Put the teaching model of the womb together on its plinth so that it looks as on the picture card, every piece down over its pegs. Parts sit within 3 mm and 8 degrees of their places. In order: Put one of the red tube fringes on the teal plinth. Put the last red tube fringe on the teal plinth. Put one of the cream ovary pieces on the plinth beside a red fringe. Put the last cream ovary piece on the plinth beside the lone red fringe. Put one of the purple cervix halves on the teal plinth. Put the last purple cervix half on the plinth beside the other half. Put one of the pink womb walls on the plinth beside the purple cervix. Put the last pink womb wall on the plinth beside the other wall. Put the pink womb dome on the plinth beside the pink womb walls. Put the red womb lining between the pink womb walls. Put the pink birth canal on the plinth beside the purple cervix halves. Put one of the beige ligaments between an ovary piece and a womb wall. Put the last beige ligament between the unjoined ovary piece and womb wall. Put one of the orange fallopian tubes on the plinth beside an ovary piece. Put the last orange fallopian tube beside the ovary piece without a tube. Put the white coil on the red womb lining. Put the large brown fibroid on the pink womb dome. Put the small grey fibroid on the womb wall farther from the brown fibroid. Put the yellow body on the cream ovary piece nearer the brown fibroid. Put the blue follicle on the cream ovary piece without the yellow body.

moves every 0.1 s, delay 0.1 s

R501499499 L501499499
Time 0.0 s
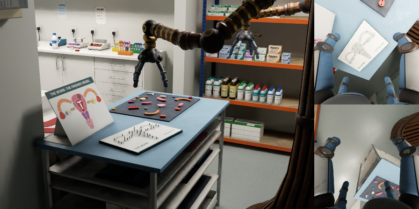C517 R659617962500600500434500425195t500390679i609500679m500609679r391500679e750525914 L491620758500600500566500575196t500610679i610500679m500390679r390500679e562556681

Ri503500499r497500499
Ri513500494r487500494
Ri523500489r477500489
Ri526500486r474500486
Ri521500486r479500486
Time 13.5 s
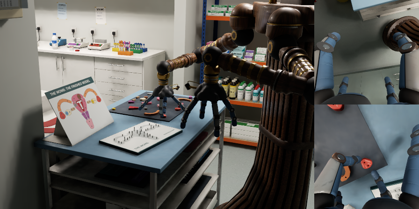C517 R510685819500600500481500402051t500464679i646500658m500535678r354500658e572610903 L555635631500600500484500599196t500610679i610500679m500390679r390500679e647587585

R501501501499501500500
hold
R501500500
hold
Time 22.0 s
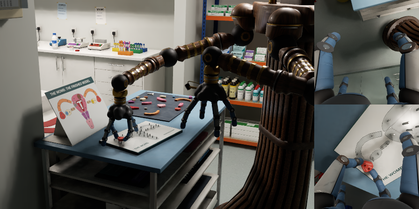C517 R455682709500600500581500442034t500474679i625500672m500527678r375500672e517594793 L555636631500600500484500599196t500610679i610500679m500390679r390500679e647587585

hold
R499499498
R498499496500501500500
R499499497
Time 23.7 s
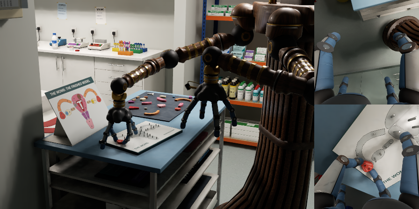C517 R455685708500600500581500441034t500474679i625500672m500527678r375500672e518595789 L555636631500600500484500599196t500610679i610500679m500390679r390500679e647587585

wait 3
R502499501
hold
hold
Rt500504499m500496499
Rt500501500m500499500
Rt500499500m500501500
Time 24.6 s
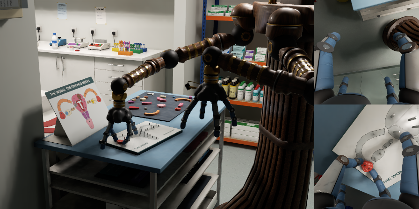C517 R455685708500600500581500441034t500473679i625500672m500527678r375500672e518595789 L555636631500600500484500599196t500610679i610500679m500390679r390500679e647587585

hold
Rt500498499m500502499
Rt500497500m500503500
Rt500497500m500503500
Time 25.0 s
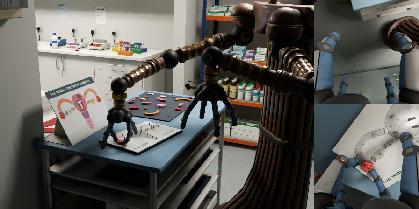C517 R455685708500600500581500441038t500471679i625500672m500529678r375500672e518595789 L555636631500600500484500599196t500610679i610500679m500390679r390500679e647587585

Rt500497500i506500497r494500497
R501498501
R501492501i507500496r493500496
R501484502i509500493m500501500r490500493
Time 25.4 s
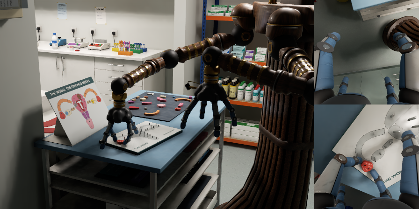C517 R455685707500600500581500441044t500468679i631500669m500531678r370500669e518595789 L555636631500600500484500599196t500610679i610500679m500390679r390500679e647587585

R502478504i508500493r489500492e496488503
R504475507500502500500i508500493m500501501r490500492
R511478521500508500500i508500494r493500494
R520484536500515499500i506500495
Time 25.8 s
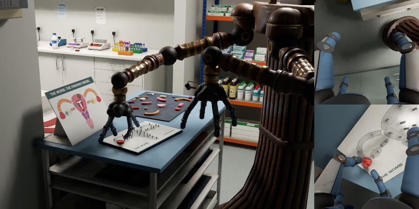C517 R456676710499600500579501439045t500468679i641500662m500532679r358500660e515591798 L555636631500600500484500599196t500610679i610500679m500390679r390500679e647587585

R525490549500519499500e496504558
R528494555500522499500r499500499e501507563
R530498558500523499500i501500499e506511562
R531500558500523498500e511513560
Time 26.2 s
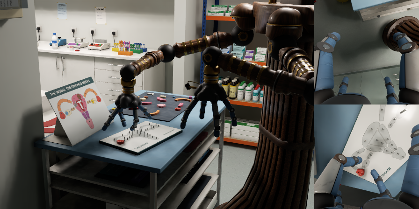C517 R467672731498600500557501418045t500468679i645500658m500533679r355500658e516594828 L555635631500600500484500599196t500610679i610500679m500390679r390500679e647587585

R531500557500523498500e515512558
R531500558500524498500e519513556
R531500558500524498500e523514554
R531501558501523498500e526512552
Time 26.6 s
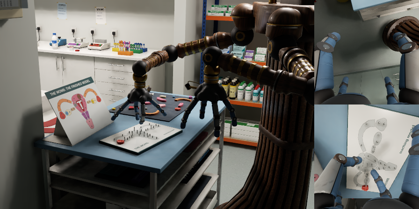C517 R481672756499600499524500403045t500468679i646500658m500533679r355500658e525599855 L555636631500600500484500599196t500610679i610500679m500390679r390500679e647587586

R531501558501523498500e529512550
R531500558501524499500e533512549
R530500558500524499500e537511547
R530500558500523498500
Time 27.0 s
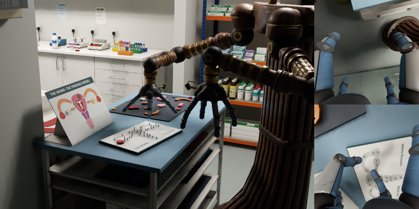C517 R494672781498600500488499401045t500468679i646500658m500533679r355500658e541604879 L555635631500600500484500599196t500610679i610500679m500390679r390500679e647587586

R531500558501523498500
R531501558501523499500
R531501558500523499500e552507539
R530500558500524499500e555504536
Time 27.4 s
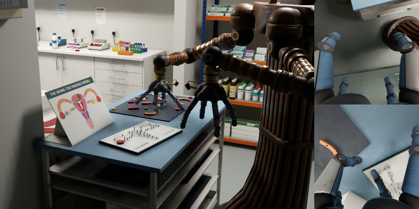C517 R507672806499600499455499411045t500468679i646500658m500533679r355500658e564609898 L555635631500600500484500599196t500610679i610500679m500390679r390500679e647587586

R530500558501524498500e557504532
R531500557501524498500e560505528
R531501557501523499500e563503525
R530502557500523499500e564499521
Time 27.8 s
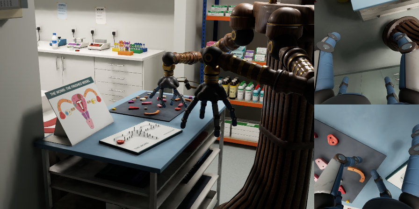C517 R521672831499600500426499433045t500468679i646500658m500533679r355500658e592611911 L555635631500600500484500599196t500610679i610500679m500390679r390500679e647587586

R529505555500523499500e558484521
R527508550501521499500e551480518
R519509537501515499500e537490509
R511511521500508499500e519492505
